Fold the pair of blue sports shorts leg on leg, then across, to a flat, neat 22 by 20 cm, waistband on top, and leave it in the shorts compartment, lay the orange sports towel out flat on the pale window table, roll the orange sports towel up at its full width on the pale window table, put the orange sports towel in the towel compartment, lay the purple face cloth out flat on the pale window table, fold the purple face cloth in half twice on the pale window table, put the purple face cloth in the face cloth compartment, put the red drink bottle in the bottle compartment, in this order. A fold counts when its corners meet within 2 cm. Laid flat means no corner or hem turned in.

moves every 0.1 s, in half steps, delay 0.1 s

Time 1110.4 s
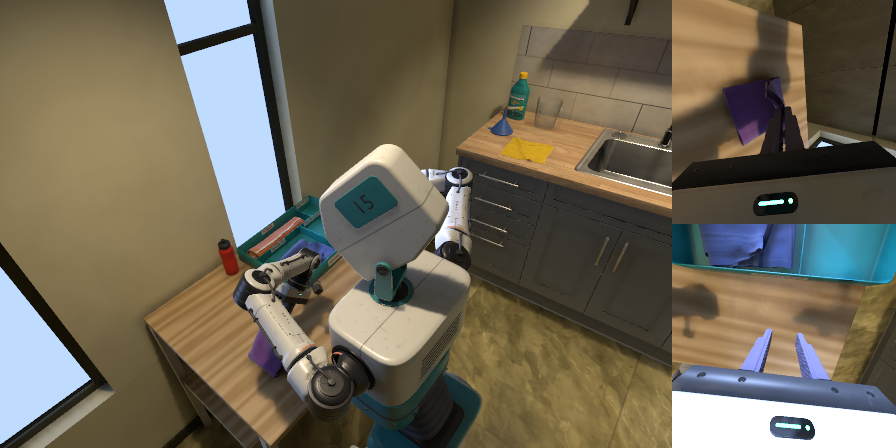C538 R511751536496600496566505575044e586681521 L433762443454568443457426447005e438683420

L516528520
L514528518
L512528517
L510530517
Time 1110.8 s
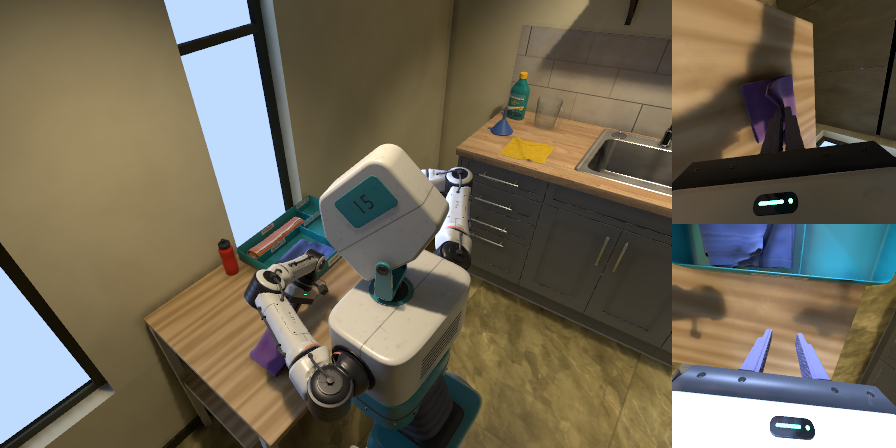C538 R511751536496600496566505575044e586681521 L437768448454568443457426447005e443688424

L511532515
L509530512
L506520508
hold
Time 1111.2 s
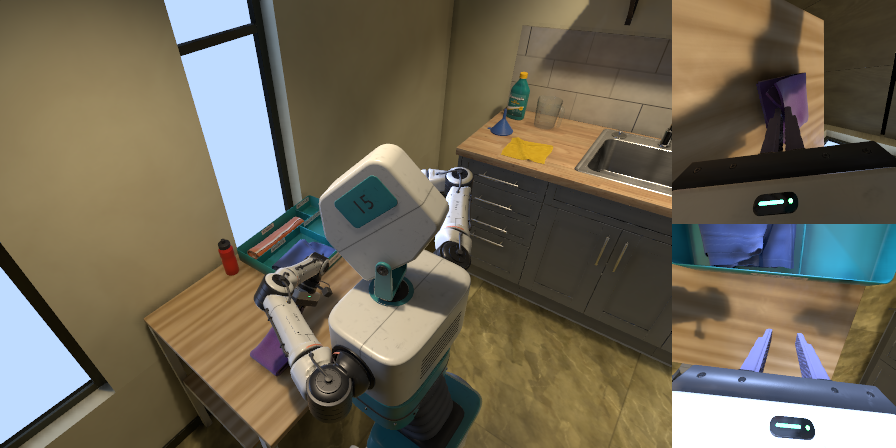C538 R511751536496600496566505575044e586681521 L439775451454568443457426447005e448694427

hold
L500500500500500498500
hold
hold
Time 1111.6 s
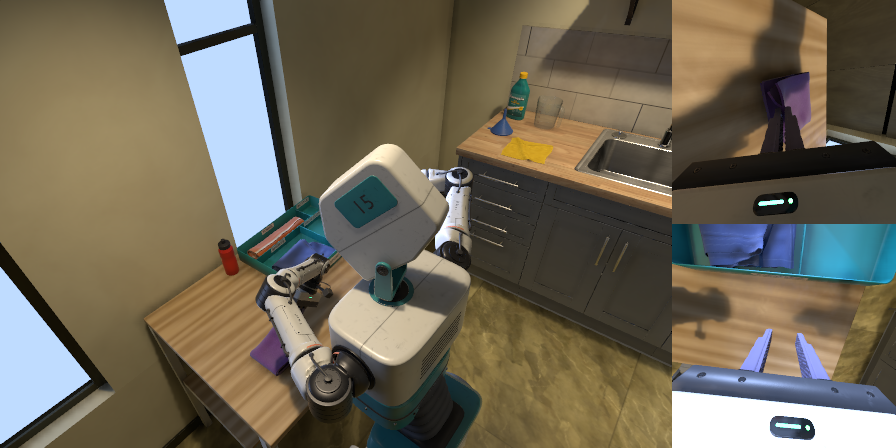C538 R511751536496600496566505575044e586681521 L439776451454568443457427447005e448695427

L501500502502500500500
L503502505502500499500
L504502507503500497500
L504502507505500497500
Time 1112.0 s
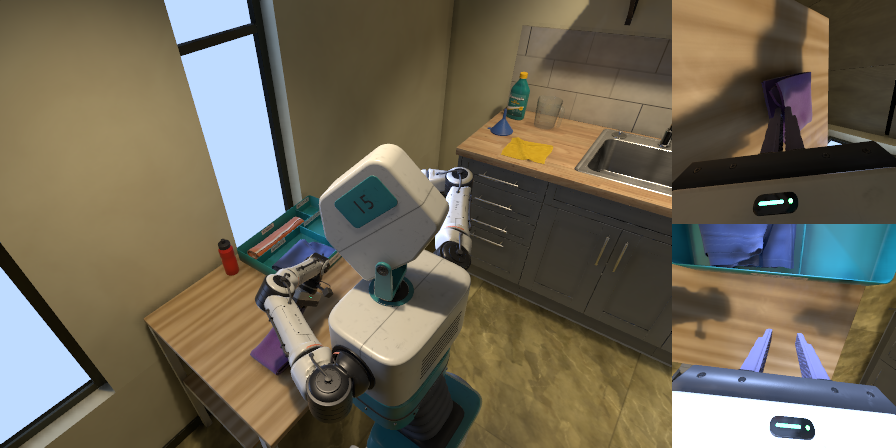C538 R511751536496600496566505575044e586681521 L440776452455569444456428446005e448695427

hold
hold
L499498498500500500510
L497496493500498500517
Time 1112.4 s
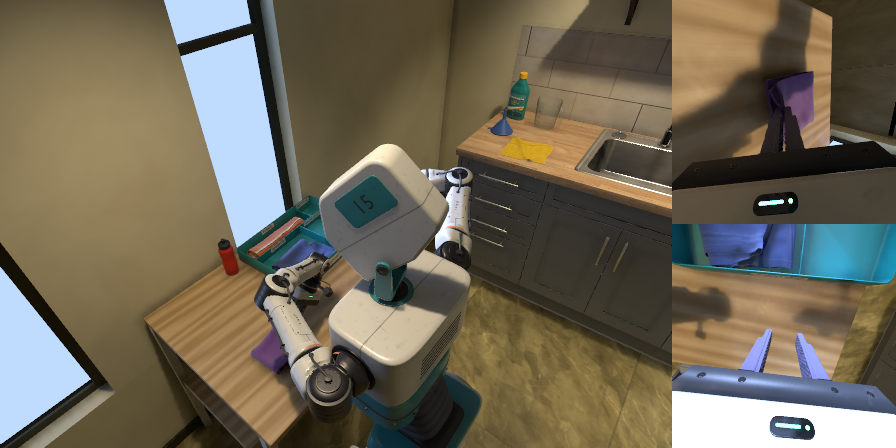C538 R511751536496600496566505575044e586681521 L440777453455571445455429445005e447695427

L497494493500498498500
L495494495500500498523
L495494497
L499496498502500499500
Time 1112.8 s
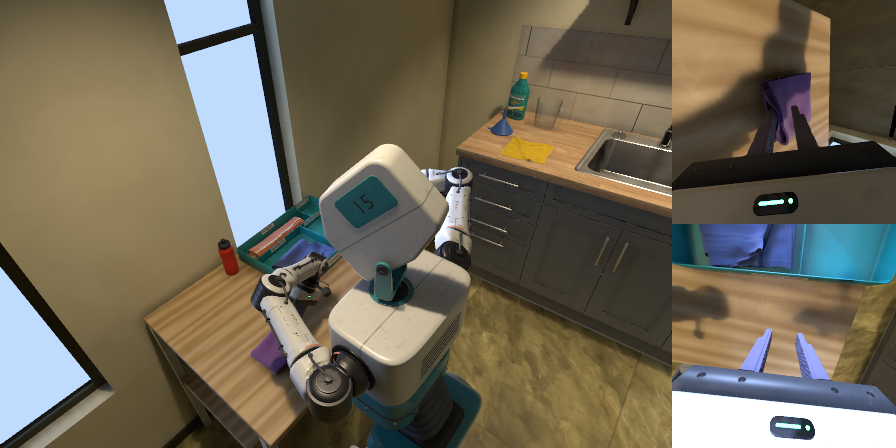C538 R511751536496600496566505575044e586681521 L439775451456571445455430445028e445693426

L503498503505500497500
L508500510507500496500
L511500515508500492500
L512500517510500490500
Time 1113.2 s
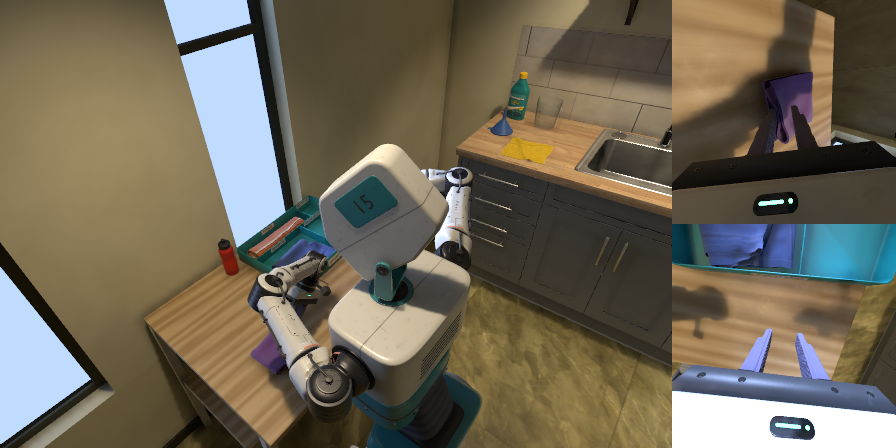C538 R511751536496600496566505575044e586681521 L440775453458575448453434442028e444692425

L514500518512500491500
L516498518513500489500
L516492518515500487500
L513486515515500487500
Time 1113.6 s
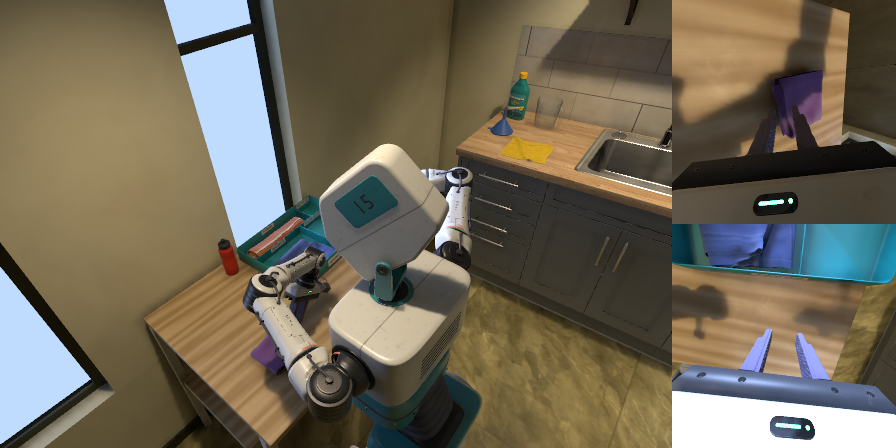C538 R511751536496600496566505575044e586681521 L444775457465583456448444436028e441690423

L506490510510500492500
hold
L502502500
hold
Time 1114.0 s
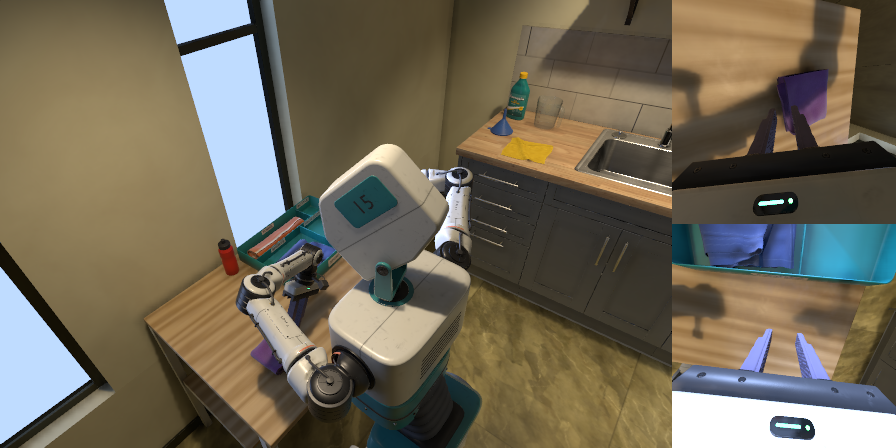C538 R511751536496600496566505575044e586681521 L445773459469587461445450433028e438687421

hold
hold
R494500492 L489466485508500494506
R488498483 L478432470515500487513
R482496473 L472426461518500486500e431436416
